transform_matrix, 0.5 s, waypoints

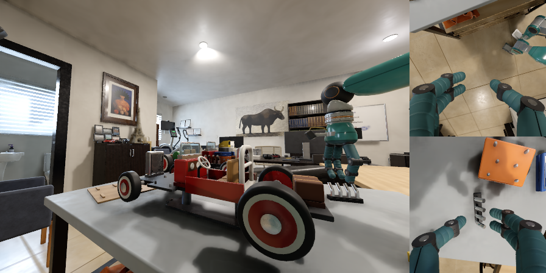R 504 -460 71, -1 1 -100, 89 -45 -1, 38, tips 0 -28 146, 12 27 147, -12 27 147. L 392 343 216, 0 0 -100, -87 -50 0, 39, tips 0 29 145, 12 -28 147, -12 -28 146. Base. Camera 178 -14 153, 99 -16 7, -16 -99 0
right matrix: 0.455 0.891 -0.007 0.504 0.891 -0.455 0.005 -0.460 0.001 -0.009 -1.000 0.071; gripper: 0.038; thumb: 0.000 -0.028 0.146; index: 0.012 0.027 0.147; middle: -0.012 0.027 0.147
left matrix: 0.497 -0.868 0.002 0.392 -0.868 -0.497 -0.001 0.343 0.002 -0.001 -1.000 0.216; gripper: 0.039; thumb: 0.000 0.029 0.145; index: 0.012 -0.028 0.147; middle: -0.012 -0.028 0.146
base: 0.000 0.000 0.000

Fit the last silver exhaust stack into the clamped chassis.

right matrix: 0.455 0.890 -0.004 0.504 0.890 -0.455 0.002 -0.460 0.000 -0.005 -1.000 0.017; middle: -0.012 0.028 0.147
left matrix: 0.497 -0.868 0.001 0.392 -0.868 -0.497 -0.003 0.343 0.003 0.000 -1.000 0.216; gripper: 0.040; thumb: 0.000 0.029 0.146; index: 0.012 -0.028 0.146
